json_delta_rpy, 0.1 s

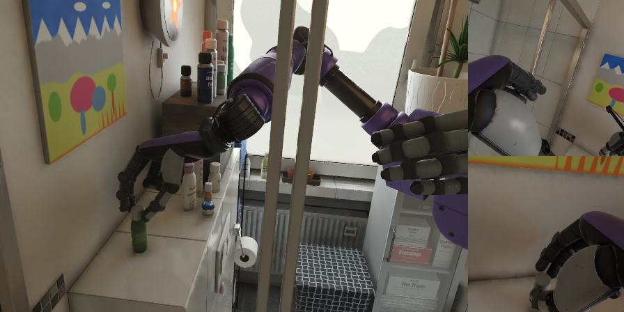R 869 -614 118, 49 7 -87, 32 -94 11, 35, tips 27 54 216, 41 115 218, 11 116 218, -17 71 112, -38 69 102. L 585 -137 366, 38 -81 -44, -90 -21 -39, 168, tips 26 18 216, 37 -182 218, 7 -183 219, -22 -184 213, -49 -181 180. Camera 1220 190 597, -58 -73 -36, -79 61 4

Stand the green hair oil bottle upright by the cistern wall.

{"right": {"grip": 0.28}}
